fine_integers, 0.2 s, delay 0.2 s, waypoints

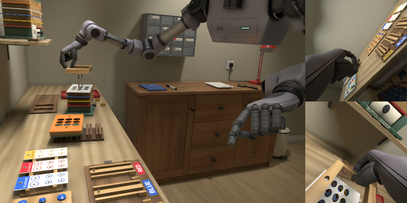R 545 -605 228, 0 1 -100, 91 -41 0, 1, tips 15 40 124, 21 56 125, 5 56 125, -12 43 56, -28 40 51. L 472 388 185, 43 30 -85, -90 25 -36, 0, tips 32 -78 94, 26 -110 121, 5 -40 64, -11 -38 59, -27 -36 54. Base. Camera 927 622 396, -58 -77 -26, -81 59 5
54470,-60498,22792,-26356,-16978,-28,119,1524,3990,12376,2126,5648,12529,500,5571,12456,-1178,4286,5561,-2778,4033,5086,47174,38764,18520,-16448,20083,-553,0,3237,-7822,9403,2646,-11012,12117,500,-4012,6420,-1124,-3767,5894,-2680,-3598,5437,0,0,0

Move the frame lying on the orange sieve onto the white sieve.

54308,-60380,21792,-26488,-16886,-224,0,2336,8243,9672,1925,3140,11228,500,3548,11182,-1163,4249,5590,-2761,4052,5090,47177,38732,18453,-16449,20082,-558,0,3233,-7816,9400,2667,-10961,12096,500,-3993,6500,-1084,-3773,5885,-2694,-3597,5429,14,-22,-1
